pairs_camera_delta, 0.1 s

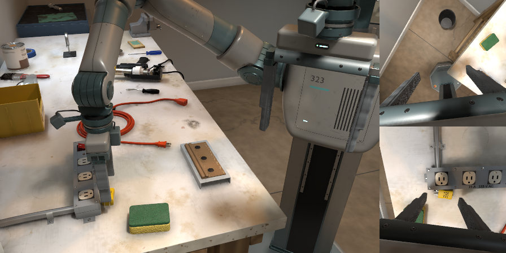R -207 144 833, -1 86 51, -12 -51 85, 87. L 193 9 551, 0 86 51, -88 -24 40, 128. Camera 1510, 1 -86 -51

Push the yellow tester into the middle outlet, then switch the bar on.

R: position x=-2 y=+25 z=+14 | L: position x=+0 y=+0 z=+0 rotation rx=+0.0 ry=+0.0 rz=+0.0
